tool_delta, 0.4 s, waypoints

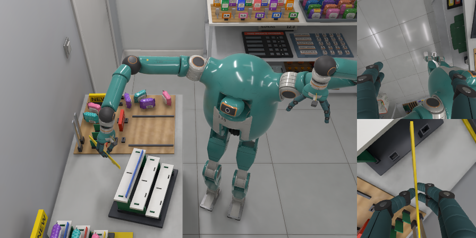R -366 1368 1072, -15 98 -14, -73 -20 -65, 0, tips 0 -8 144, 12 6 146, -12 7 146. L 497 1020 990, 0 100 0, -93 0 38, 126, tips 0 75 145, 12 -74 147, -12 -74 147. Base. Camera 1543, -1 73 69, 100 1 0

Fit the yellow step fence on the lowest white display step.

R562490447502496522500t500527483i500477487m500478488 L500500500 B500500500
